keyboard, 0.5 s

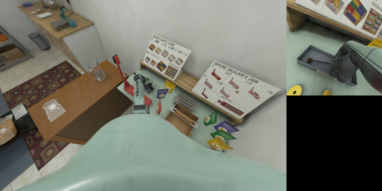R 35 865 668, -10 98 15, 88 1 48, 2, tips 23 41 129, 24 72 131, 8 52 87, -13 49 77. Camera 1644, 0 86 51, 100 0 0

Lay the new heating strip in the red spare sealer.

> r7 z2 middle 0 0 1 ring 0 0 1
